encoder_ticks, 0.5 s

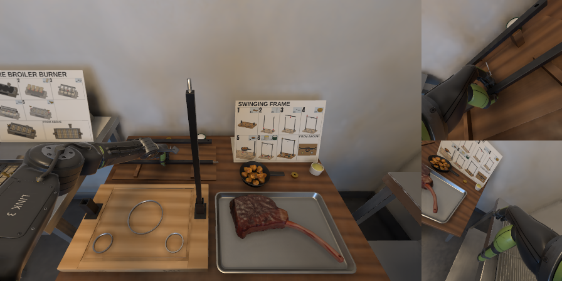R joints 73 139 -86 114 116 -45 -29, 181 -580 1030, 0 0 -100, 100 -9 0, 96, tips 15 -12 123, 21 106 124, 4 106 125, -13 107 122, -28 104 102. L joints 77 23 -122 51 68 -26 56, 656 221 774, -1 1 -100, -100 1 1, 11, tips 15 -34 124, 24 -60 125, 6 -60 125, -10 -40 60, -21 -39 54. Torso joints 457. Base. Head 0 43. Camera 104 -2 1431, 73 0 -68, 0 -100 0
2884,3630,1070,3344,3370,1540,1720,96,15,-12,123,21,106,124,4,106,125,-13,107,122,-28,104,102,2924,2307,664,2623,2816,1757,2685,11,15,-34,124,24,-60,125,6,-60,125,-10,-40,60,-21,-39,54,457,0,0,2048,2049,2538

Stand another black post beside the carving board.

2885,3631,1068,3343,3370,1540,1718,96,15,-12,123,21,106,124,4,106,125,-13,107,122,-28,104,102,2999,2356,669,2731,2774,1727,2758,0,17,-54,116,22,-50,122,5,-51,121,-10,-41,58,-21,-40,51,457,0,0,2048,2049,2538
